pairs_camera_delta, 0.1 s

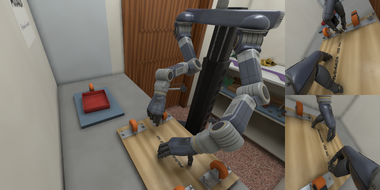R 77 139 673, -2 84 54, -34 50 -80, 0, tips 15 36 124, 16 58 125, 7 44 64, -10 41 57, -22 41 52. L 135 254 552, -6 84 53, 90 28 -35, 96, tips 16 11 122, 21 -106 124, 4 -107 125, -13 -107 122, -28 -104 102. Base. Camera 539, 3 -84 -54

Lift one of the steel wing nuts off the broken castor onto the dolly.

R: position x=+12 y=+17 z=-17 rotation rx=-0.1 ry=+8.0 rz=+5.1 grip=-1 thumb thumb_x=+2 thumb_y=+14 thumb_z=-5 index index_x=+2 index_y=-14 index_z=-5 middle middle_x=+0 middle_y=+0 middle_z=-1 ring ring_x=-1 ring_y=+1 ring_z=-1 little little_x=+0 little_y=+1 little_z=-1 | L: position x=+1 y=+12 z=+9 rotation rx=+0.0 ry=+0.5 rz=-1.8 thumb thumb_x=+3 thumb_y=-4 thumb_z=+1 middle middle_x=-3 middle_y=-2 middle_z=+1
